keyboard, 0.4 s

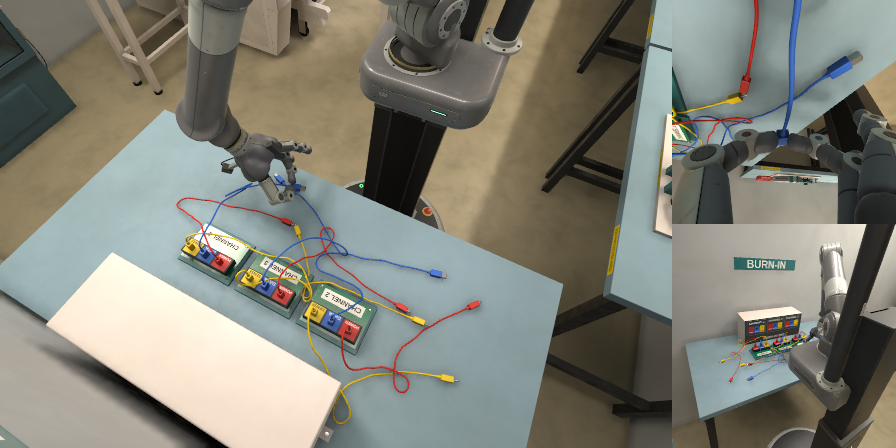R -99 753 528, 56 83 -2, 7 -2 100, 10, tips 0 -19 158, 30 98 175, 0 14 159, -30 105 171. Base. Camera 839, 1 87 49, 100 -1 0

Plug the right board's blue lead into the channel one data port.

> d8 r34 s34 k4 e23 j3 x10 thumb 0 6 -4 index 0 -2 1 middle 0 -8 -6 ring 0 -6 3
